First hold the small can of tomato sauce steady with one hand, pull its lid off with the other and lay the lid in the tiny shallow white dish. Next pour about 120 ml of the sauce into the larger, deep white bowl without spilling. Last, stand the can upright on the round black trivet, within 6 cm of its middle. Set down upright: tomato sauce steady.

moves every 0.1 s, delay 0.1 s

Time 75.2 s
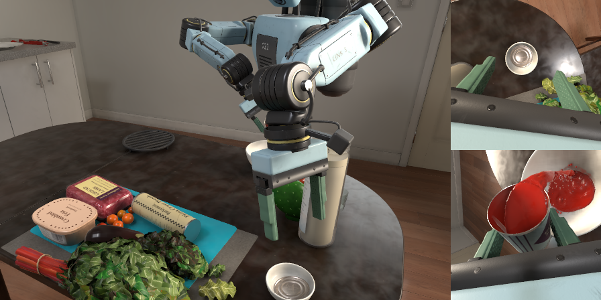C526 R540595477559578480419556480064e472535553 L526586354514596478414500448088e567516421

R501499501508500497500
R500499501508500498500
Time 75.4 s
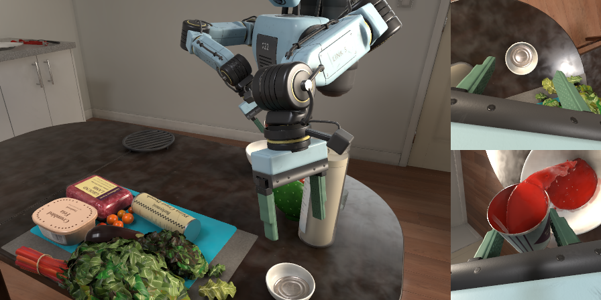C526 R540595477561578485421559484064e473537552 L526586354514596478414500448088e567516421

R500500501507500498500
R500500501507500498500e506499495
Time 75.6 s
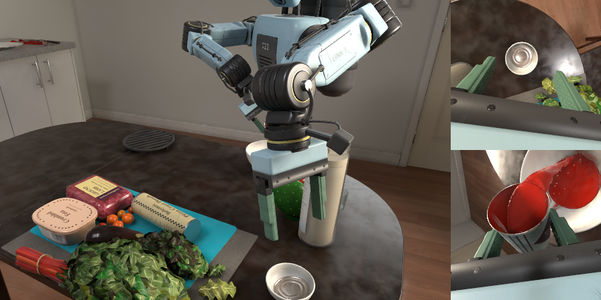C526 R540595478562578489422561487064e474538550 L526586354514596478414500448088e566516421

R500499501506500498500
R500499500505500499500
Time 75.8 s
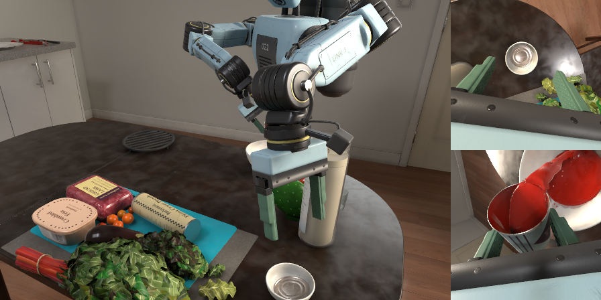C526 R540595478564577494423563490064e475538549 L526586354514596478414500448088e567517421

R500499500
hold
